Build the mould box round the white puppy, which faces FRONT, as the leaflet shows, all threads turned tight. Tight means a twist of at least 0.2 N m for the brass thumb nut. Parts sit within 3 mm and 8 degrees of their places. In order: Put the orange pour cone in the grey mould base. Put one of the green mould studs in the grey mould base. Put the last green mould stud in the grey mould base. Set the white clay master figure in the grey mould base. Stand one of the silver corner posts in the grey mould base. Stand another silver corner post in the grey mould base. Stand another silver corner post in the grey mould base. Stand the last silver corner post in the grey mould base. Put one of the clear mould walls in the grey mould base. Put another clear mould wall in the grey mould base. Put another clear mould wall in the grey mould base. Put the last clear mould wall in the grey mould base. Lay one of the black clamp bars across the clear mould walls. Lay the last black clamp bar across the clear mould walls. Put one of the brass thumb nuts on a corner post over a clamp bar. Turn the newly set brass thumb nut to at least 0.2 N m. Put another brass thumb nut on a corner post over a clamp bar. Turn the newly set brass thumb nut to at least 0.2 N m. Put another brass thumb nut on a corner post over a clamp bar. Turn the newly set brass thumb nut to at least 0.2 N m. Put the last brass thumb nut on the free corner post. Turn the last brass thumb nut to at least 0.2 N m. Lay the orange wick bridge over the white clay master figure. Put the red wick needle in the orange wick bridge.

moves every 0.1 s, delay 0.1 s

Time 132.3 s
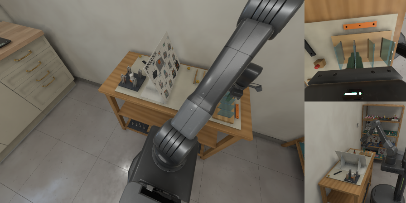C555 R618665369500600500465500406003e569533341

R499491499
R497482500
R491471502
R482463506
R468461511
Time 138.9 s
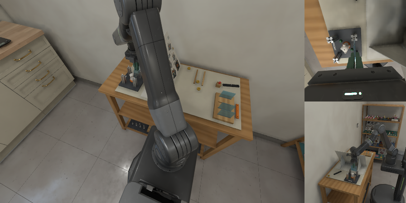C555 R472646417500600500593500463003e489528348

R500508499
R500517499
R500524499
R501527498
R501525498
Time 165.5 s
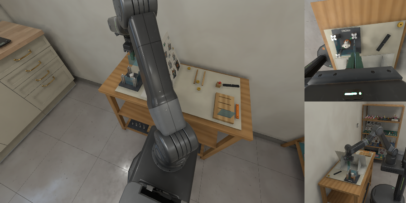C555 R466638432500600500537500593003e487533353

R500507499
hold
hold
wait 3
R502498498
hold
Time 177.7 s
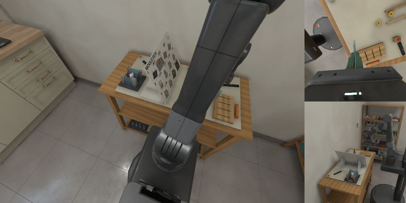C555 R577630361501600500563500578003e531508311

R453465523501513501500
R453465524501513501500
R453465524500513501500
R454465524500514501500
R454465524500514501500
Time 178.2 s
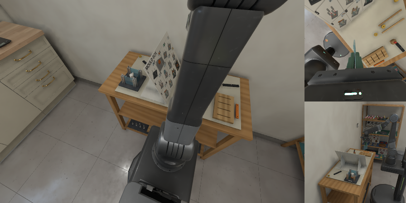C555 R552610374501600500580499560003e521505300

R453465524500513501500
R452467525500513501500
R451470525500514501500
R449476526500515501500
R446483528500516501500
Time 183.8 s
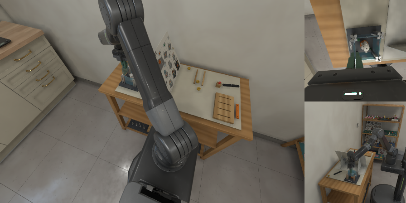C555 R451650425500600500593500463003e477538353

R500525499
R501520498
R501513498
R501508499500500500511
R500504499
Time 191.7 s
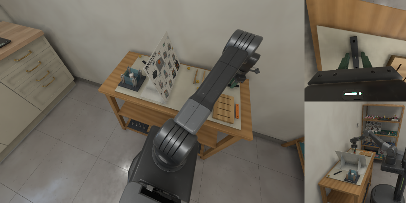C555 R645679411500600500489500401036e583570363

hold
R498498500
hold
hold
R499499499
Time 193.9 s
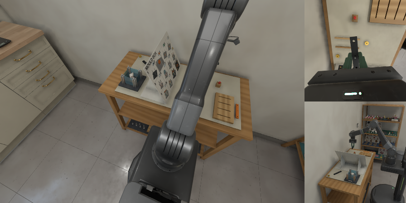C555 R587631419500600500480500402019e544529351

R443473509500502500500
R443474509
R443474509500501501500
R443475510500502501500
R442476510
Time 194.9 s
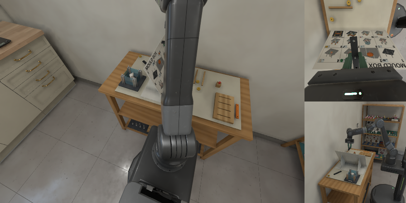C555 R523606431501600500472500404019e515520343

R439492511500503501500
R439499510501504500500
R440507509501504500500
R444519506500503501500
R449530502500503501500
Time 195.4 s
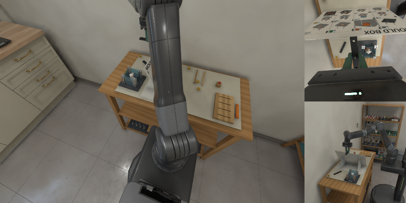C555 R487608437501600500466500406019e499525348

R457541497
R464549493501501501500
R472553491501501501500
R479554490
R485548490
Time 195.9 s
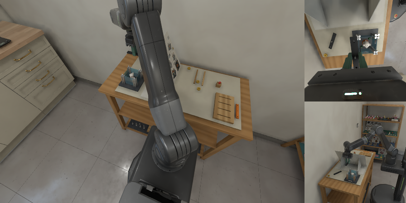C555 R469632435500600500463500407019e490532353

R490539491
R495526494
R498516497
R500506498500501500500
hold
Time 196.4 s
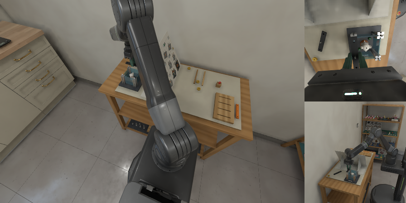C555 R465648432500600500463500407019e484537357

R501499499500500500500
hold
hold
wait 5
R500501499
R501503499
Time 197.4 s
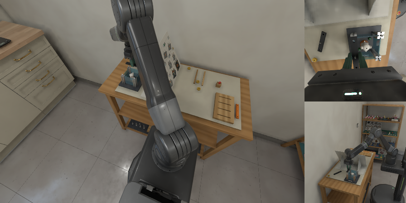C555 R465649432500600500463500407019e484538358

R501504498
R502503498
R501503499
R501504499501500501500
R501504499
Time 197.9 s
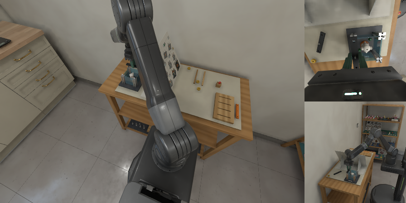C555 R466651432500600500463500407019e484539358

R501503499
R500503499
R500504499
R500504499
R500504499
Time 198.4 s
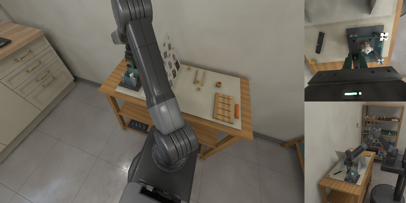C555 R466654432499600501463500407019e484540359

R500503499
R500503499
R500504499
R500504499500500500500
hold
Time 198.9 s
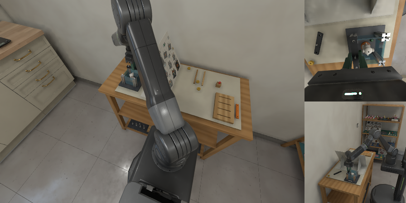C555 R466656432499600501463500407019e483541360

hold
hold
R500499499500500500510
hold
hold
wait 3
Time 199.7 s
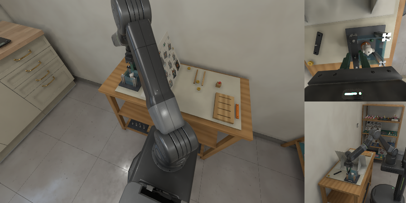C555 R466657432500600500463500407029e483541360

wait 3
R501499498
R502499498
R503499498
hold
hold
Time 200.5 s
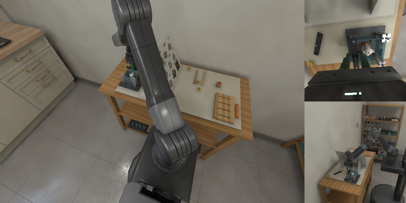C555 R466657432500600500463500407029e483541360

hold
R500492499
R500485499
R500476498
R501473498
R501477499
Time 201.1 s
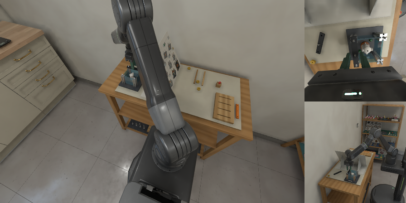C555 R466649432500600500463500407029e485537357

R501485499
R500492500
hold
hold
hold
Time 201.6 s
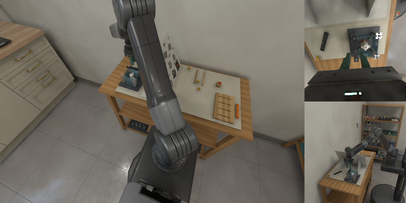C555 R466644432500600500463500407029e486536356

B500501500
B500507500
B500519500
R499500499 B500533500
B501544500
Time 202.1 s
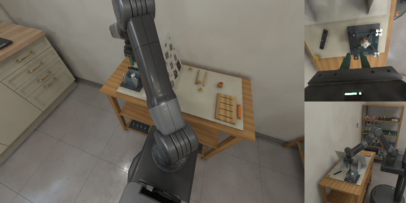C555 R466644432500600500463500407029e486536355

B501553500
B501559500
B501562500
B501561500
B500557499
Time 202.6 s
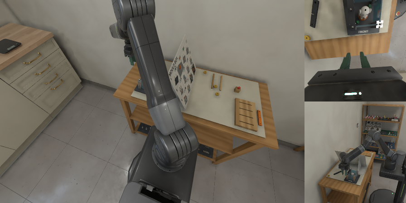C555 R466644432500600500463500407029e489536354

B500551499
B501541500
B501529500
B500515500
hold
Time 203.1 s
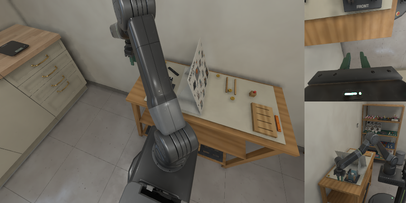C556 R467644432500600500463500407029e487535355

hold
hold
hold
hold
hold
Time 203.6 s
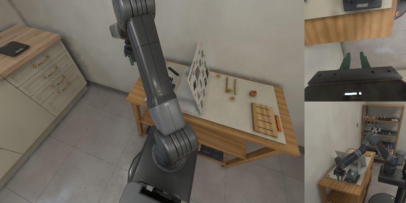C555 R466644432500600500463500407029e486536356

hold
R509501501500502500507
R520503503500504500500
R536507507500507500500
R549510510500510500500
R558512512500512500500
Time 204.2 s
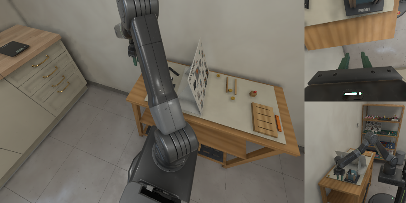C555 R475646434500600500457500410036e489536358

R561512512500512500500
R562512512501512500500
R562513513501513500500
R562513513500513500500
R562513513500512499500
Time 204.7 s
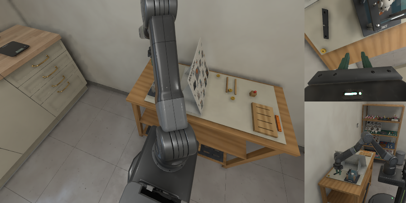C555 R507653441499600500437500422036e505540366

R561512512500512499500
R557513511500512500500
R545518509501509500500
R531522506501506499500
R516520503500503499500
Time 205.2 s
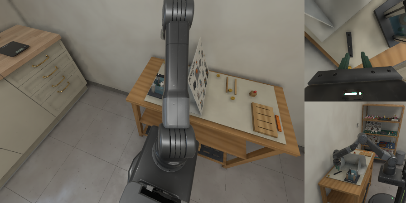C556 R537662448499600500422499437036e520549374

R506514500
R501507499
hold
hold
hold
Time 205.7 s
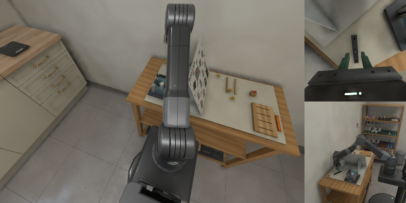C556 R542669449500600500421500439036e522553378

hold
hold
hold
hold
R500499499
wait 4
R500506499500501500500
R500513500
R500518500
R500519499501500500500
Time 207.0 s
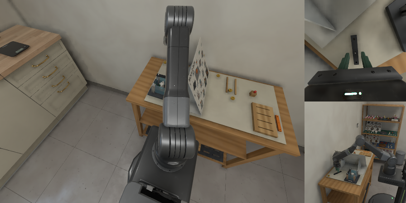C556 R542673449500600500420500440036e522555379

R500516498
R500509498
R500503499
hold
hold
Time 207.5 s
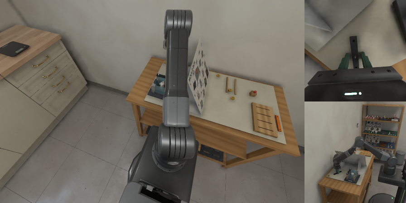C556 R541679449500600500420500440036e522559381

R500499499500500500464
hold
hold
hold
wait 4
R501491499
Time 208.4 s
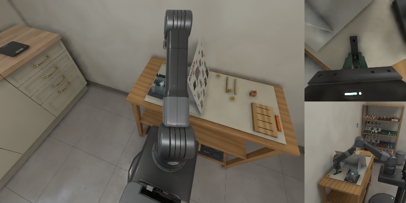C556 R541679449500600500420500440019e522559381

R500482497
R495469490500498500500
R490461480500495500500
R485459468500492500500
R480463459500490501500
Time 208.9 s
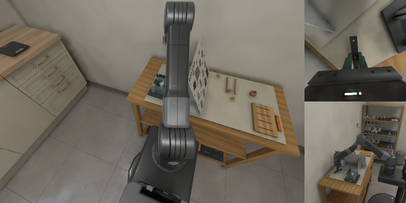C556 R539667445500600501422501437019e521549375

R477466454499488500500
R476469452499487500500
R475472451499487500500
R475475449500487500500
R474479447500487500500
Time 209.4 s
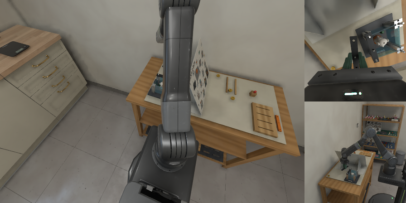C555 R527649421500600501438501422019e515527354

R474484448499487501500
R476489452499488501500
R479495458499489500500
R484506469499492500500
R490515480500495500500
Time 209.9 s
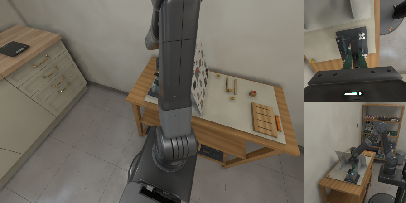C555 R514642395500600501458501409019e510515333

R496517490
R499513496500499500500
R500507498
R500501499
hold
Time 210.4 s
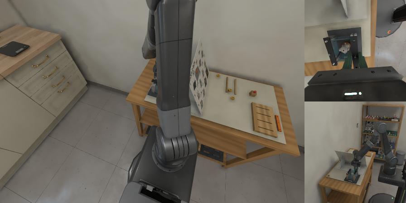C555 R511649390500600500462500407019e508516334

hold
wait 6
R500502499
R500503499
R501504500
R501504500
